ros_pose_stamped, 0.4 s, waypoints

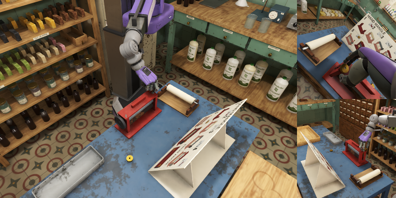R 362 -501 145, -4 1 -100, 100 2 -4, 38, tips 15 21 122, 24 74 123, 6 74 122, -8 31 74, -18 31 67. Base. Camera 747 -1151 852, -36 60 -72, 85 53 2
pose: {position: {x: 0.3622, y: -0.5014, z: 0.1448}, orientation: {x: -0.699, y: -0.715, z: 0.011, w: 0.020}}
gripper: {position: 0.0377}
thumb: {thumb_x: 0.0147, thumb_y: 0.0212, thumb_z: 0.1221}
index: {index_x: 0.0235, index_y: 0.0740, index_z: 0.1228}
middle: {middle_x: 0.0060, middle_y: 0.0738, middle_z: 0.1224}
ring: {ring_x: -0.0083, ring_y: 0.0306, ring_z: 0.0740}
little: {little_x: -0.0178, little_y: 0.0311, little_z: 0.0667}
base: {forward: 0.0000, left: 0.0000, turn_left: 0.000}

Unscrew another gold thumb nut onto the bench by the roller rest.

pose: {position: {x: 0.3621, y: -0.5005, z: 0.1448}, orientation: {x: -0.943, y: -0.331, z: 0.005, w: 0.019}}
gripper: {position: 0.0373}
thumb: {thumb_x: 0.0147, thumb_y: 0.0212, thumb_z: 0.1218}
index: {index_x: 0.0235, index_y: 0.0738, index_z: 0.1228}
middle: {middle_x: 0.0060, middle_y: 0.0738, middle_z: 0.1223}
ring: {ring_x: -0.0083, ring_y: 0.0316, ring_z: 0.0769}
little: {little_x: -0.0176, little_y: 0.0319, little_z: 0.0704}
